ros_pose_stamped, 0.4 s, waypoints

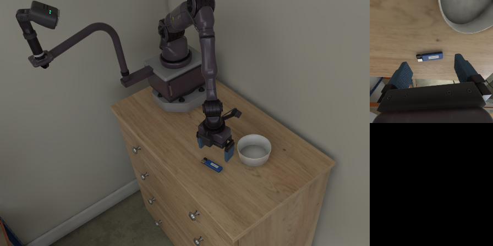R 399 -129 76, 0 0 -100, 96 27 0, 94. Camera 1063 -607 969, -64 36 -68, 58 81 -11
pose: {position: {x: 0.3987, y: -0.1295, z: 0.0760}, orientation: {x: -0.606, y: -0.796, z: 0.000, w: 0.001}}
gripper: {position: 0.0940}

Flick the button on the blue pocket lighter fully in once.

pose: {position: {x: 0.4002, y: -0.1295, z: 0.0641}, orientation: {x: -0.620, y: -0.785, z: 0.000, w: 0.001}}
